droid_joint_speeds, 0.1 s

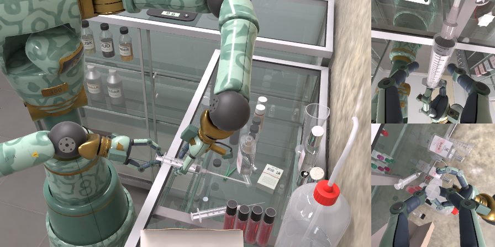R joints 54 26 -80 113 29 -31 3, 357 129 102, 36 85 -37, -28 48 83, 4, tips 0 -7 96, 0 7 95. L joints 103 47 -120 88 130 -72 167, 383 163 93, -31 -38 -87, 78 -63 0, 33, tips 0 22 96, 0 -22 97. Torso joints 494. Camera 805 -50 643, -64 34 -68, 47 88 0

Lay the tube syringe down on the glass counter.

[0.00, 0.00, 0.00, 0.00, 0.00, 0.00, 0.00, 1.00, 0.000, 0.000, 0.000, 0.000, 0.000, 0.000, 0.24, -0.05, -0.11, 0.30, -0.43, 0.14, 0.28, 0.59, 0.000, 0.000, 0.000, 0.000, 0.000, 0.000, 0.000]
